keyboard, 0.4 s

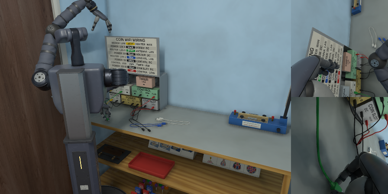R -327 818 1749, 21 90 -37, 88 -1 48, 3, tips 15 34 124, 15 59 126, 7 45 63, -10 43 56, -22 41 51. L -314 149 1768, -17 97 15, -98 -14 -15, 96, tips 15 12 123, 21 -106 124, 4 -106 125, -13 -107 122, -28 -104 102. Base. Camera 1599, -1 35 94, 100 3 0

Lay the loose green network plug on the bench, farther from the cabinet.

R> f6 x3 thumb -2 -10 5 index -3 10 6 little 0 1 -1
